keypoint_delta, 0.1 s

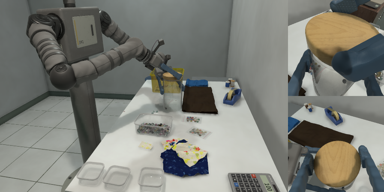R 129 314 1060, 73 61 32, 40 -1 -91, 97. L 128 400 1060, 24 45 -86, -96 0 -27, 101. Camera 558, -2 37 93, 100 5 0

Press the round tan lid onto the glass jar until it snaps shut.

R500512500504500491496500509 L500500500508498502490498497
